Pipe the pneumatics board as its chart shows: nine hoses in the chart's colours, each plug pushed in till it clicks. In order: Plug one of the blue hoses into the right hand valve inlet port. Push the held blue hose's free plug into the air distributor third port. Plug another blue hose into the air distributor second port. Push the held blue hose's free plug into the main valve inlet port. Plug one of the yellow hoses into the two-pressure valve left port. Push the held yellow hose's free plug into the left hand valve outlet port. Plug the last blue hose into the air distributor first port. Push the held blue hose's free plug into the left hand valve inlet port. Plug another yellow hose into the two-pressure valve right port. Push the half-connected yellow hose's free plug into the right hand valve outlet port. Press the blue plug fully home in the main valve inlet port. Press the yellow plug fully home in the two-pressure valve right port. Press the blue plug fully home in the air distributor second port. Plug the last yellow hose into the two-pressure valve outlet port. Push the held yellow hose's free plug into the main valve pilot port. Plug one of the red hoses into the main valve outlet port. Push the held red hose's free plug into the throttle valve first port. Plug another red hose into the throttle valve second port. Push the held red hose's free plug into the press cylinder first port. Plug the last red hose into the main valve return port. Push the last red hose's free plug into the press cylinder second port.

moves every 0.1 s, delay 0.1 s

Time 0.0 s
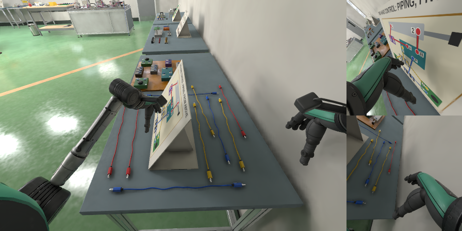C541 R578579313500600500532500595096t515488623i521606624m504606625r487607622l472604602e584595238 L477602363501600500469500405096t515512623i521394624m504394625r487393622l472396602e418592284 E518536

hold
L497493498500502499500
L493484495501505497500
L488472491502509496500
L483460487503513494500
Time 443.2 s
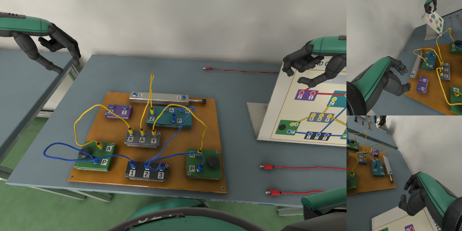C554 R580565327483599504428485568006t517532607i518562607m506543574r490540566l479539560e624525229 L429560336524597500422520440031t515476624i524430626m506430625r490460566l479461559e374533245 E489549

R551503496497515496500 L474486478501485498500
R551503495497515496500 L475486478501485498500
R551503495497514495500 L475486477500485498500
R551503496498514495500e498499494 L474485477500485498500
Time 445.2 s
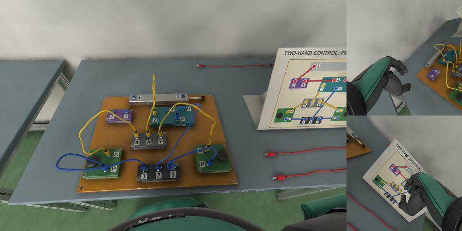C554 R633568323500600500471500596006t517532607i518562607m506543574r490540567l479539560e622521219 L404546315526595517464526410031t515476624i524430626m506430625r490460566l479461559e373528205 E489549

B506536461
B504524475
B501510489
hold
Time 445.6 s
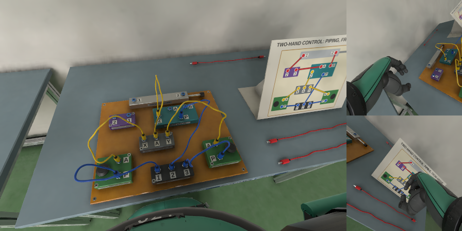C554 R633568323501600500471500596006t517532607i518562607m506543574r490540567l479539560e622521219 L404546315526595517464526410031t515476624i524430626m506430625r490460566l479461559e374528205 E489549

hold
hold
hold
R497500500
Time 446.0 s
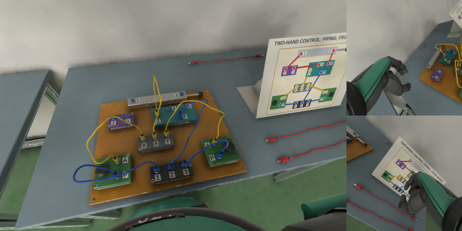C554 R633569323500600500471500596006t517532607i518562607m506543574r490540567l479539560e620521219 L403546315526595517464526410031t515476624i524430626m506430625r490460566l479461559e372528205 E489549

R499509500
R500520500
R500533501499499500500
R499543502499499499500
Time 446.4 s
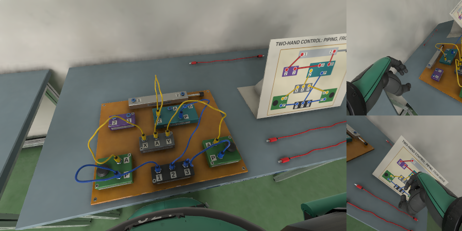C554 R633573323500600500471500596006t517532607i518562607m506543574r490540567l479539560e621521219 L404546315526595517464526410031t515476624i524430626m506430625r490460566l479461559e373528205 E489549

R497547502
R496547501500499499500
R497547501
R498545501500499499500
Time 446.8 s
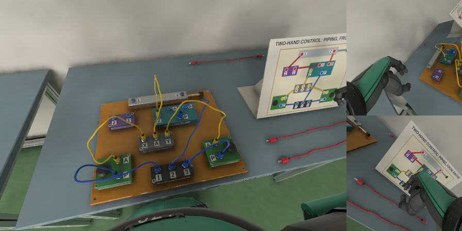C554 R632592323501600499469502595006t517532607i518562608m506543574r490540567l479539560e623524222 L404546315526595517464526410031t515476624i524430626m506430625r490460566l479461559e373528205 E489549

R498536500
R499525500
R499512500
R499503500499500500500
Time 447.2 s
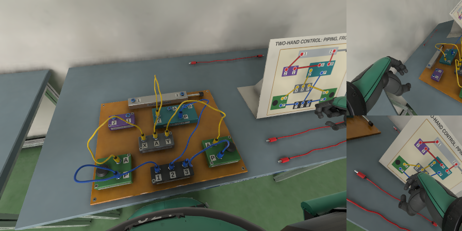C554 R631609323501600498468502595006t517532607i518562608m506543574r490540567l479539560e624527226 L404546315526595517464526410031t515476624i524430626m506430625r490460566l479461559e373528205 E489549

hold
hold
hold
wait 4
R502511501
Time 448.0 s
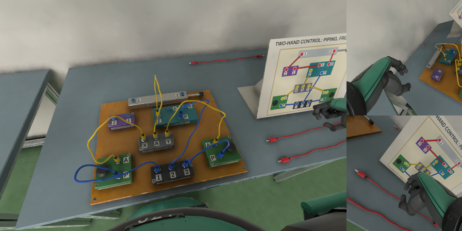C554 R630609323501600498468503595006t517532607i518562608m506543574r490540567l479539560e624527227 L404546315526595517464526410031t515476624i524430626m506430625r490460566l479461559e373528205 E489549

R504524504
R505535507501500500500
R505541507
R504535505
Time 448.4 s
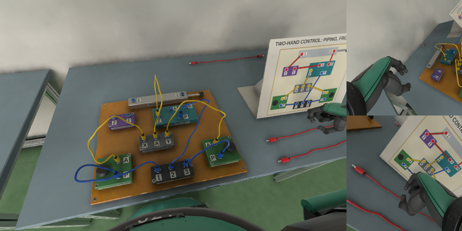C554 R632619325501600498468502595006t517532607i518562608m506543574r490540567l479539560e625530232 L404546315526595517464526410031t515476624i524430626m506430625r490460566l479461559e373528205 E489549

R502525502
R501516500
R500510500
hold
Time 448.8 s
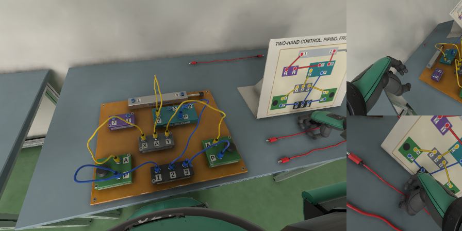C554 R633631326501600498468502595006t517532607i518562608m506543574r490540567l479539560e626534238 L404546315526595517464526410031t515476624i524430626m506430625r490460566l479461559e373528205 E489549

hold
R500503499
Ri499501501
Rt501502500i500499501
R500502499t500505500i500496501
hold
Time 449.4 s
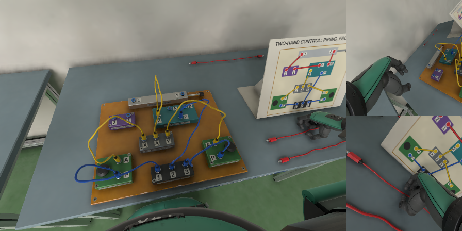C554 R633631327501600499468501595005t517533606i518562607m506543574r490540567l479539560e626535239 L404546315526595517464526410031t515476624i524430626m506430625r490460566l479461559e373528205 E489549

R500502499i500496501
Ri500496501
R500502498i500496500
Rt500501500i500496500
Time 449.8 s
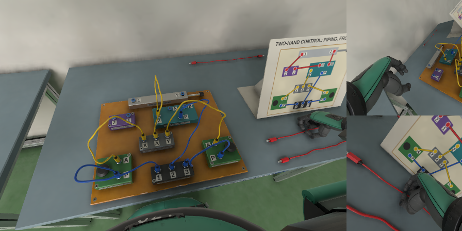C554 R633631327501600499468501595000t517537606i518557608m506543574r490540567l479539560e626535238 L404546315526595517464526410031t515476624i524430626m506430625r490460566l479461559e373528205 E489549

Rt500502500i500496500
Ri500496501
Rt500503501i500496501
Rt500504500i500496500
Rt500504500i500496500
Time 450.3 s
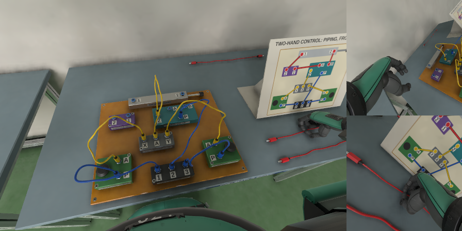C554 R633631327501600499468501595000t517539607i519553608m506543574r490540567l479539560e626535238 L404546315526595517464526410031t515476624i524430626m506430625r490460566l479461559e373528205 E489549

Rt501502499i501495499
Rt501502498i501497499r500500499l500500499
Rt501505497i501495497m500500498r500500497l500500498
Rt501508496i501493496m500500497l501500497
Rt501508496m500500497r500500497
Rm500500497r500500497l501501497
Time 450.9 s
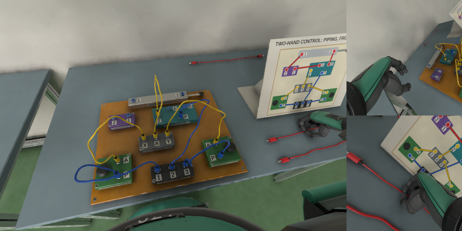C554 R633631327501600499468501595000t517539607i519552608m506543572r490540564l479539558e626535238 L404546315526595517464526410031t515476624i524430626m506430625r490460566l479461559e373528205 E489549

Rm500500497r500500497
R500501498m500500497r500500497l500500498
R500498498m500500497r500500497l500500498
R500494499m500500497l500500498
